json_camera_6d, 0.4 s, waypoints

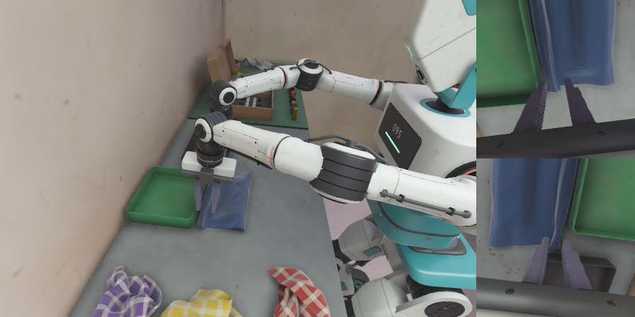R -75 17 925, -12 80 59, -99 -16 1, 22. L -90 135 759, -12 80 59, 99 17 -2, 32. Base. Camera 624, 4 -81 -58
{"right": {"position": [-0.075, 0.017, 0.925], "rotation": [-0.107, 0.577, -0.810, -0.987, -0.163, 0.014], "gripper": 0.022}, "left": {"position": [-0.090, 0.135, 0.759], "rotation": [0.116, -0.578, 0.808, 0.986, 0.168, -0.021], "gripper": 0.032}, "base": [0.000, 0.000, 0.000]}

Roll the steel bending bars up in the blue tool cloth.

{"right": {"position": [-0.035, 0.025, 0.928], "rotation": [-0.107, 0.575, -0.811, -0.985, -0.173, 0.007], "gripper": 0.057}, "left": {"position": [-0.054, 0.145, 0.759], "rotation": [0.115, -0.576, 0.810, 0.985, 0.174, -0.016], "gripper": 0.054}, "base": [0.000, 0.000, 0.000]}
